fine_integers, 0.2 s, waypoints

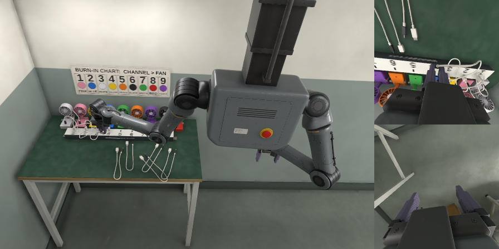R 219 -234 61, 0 0 -100, 0 -100 0, 94. L 300 715 114, 21 7 -98, -5 100 6, 11. Base. Camera -835 251 1133, 78 -1 -63, 4 -100 7
21888,-23436,6118,-31401,4,-17,9400,29990,71495,11397,-689,29250,897,1081,0,0,0

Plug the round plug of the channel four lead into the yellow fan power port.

21905,-23484,6069,-31410,4,-17,9400,29674,72721,12324,2406,30562,431,0,-12,-9,-1
